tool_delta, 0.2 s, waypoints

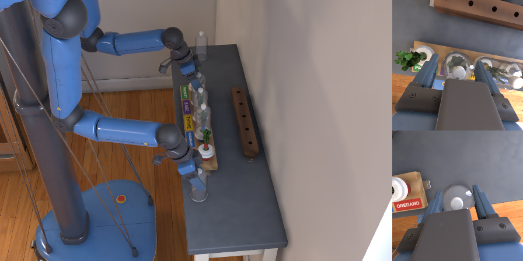R 14 1211 996, 41 91 4, 9 0 -100, 58. L 12 1153 1408, 41 91 3, 9 0 -100, 73. Base. Camera 2147, 0 71 71, 100 0 0

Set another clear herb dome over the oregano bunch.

R500500500500500500494 L500500500500500501500 B500500500
